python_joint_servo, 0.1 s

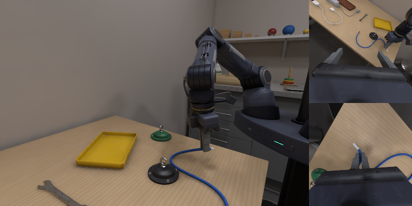R joints -15 65 26 70 -38 72 59, 491 59 854, -15 1 -99, 14 99 -1, 7. L joints 31 -4 -7 121 52 41 84, 420 340 1024, 70 -35 -62, -34 -93 15, 110. Torso joints 484. Camera 790 493 1118, -27 -93 -24, -96 28 2
right.servo_j([-0.254, 1.131, 0.459, 1.227, -0.656, 1.256, 1.035])
right.gripper.move(0.007)
left.servo_j([0.540, -0.062, -0.120, 2.106, 0.901, 0.722, 1.471])
left.gripper.move(0.110)
torso.move(0.484)

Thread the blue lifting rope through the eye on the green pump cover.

right.servo_j([-0.219, 1.102, 0.502, 1.273, -0.752, 1.347, 0.685])
right.gripper.move(0.000)
left.servo_j([0.540, -0.061, -0.121, 2.107, 0.903, 0.721, 1.469])
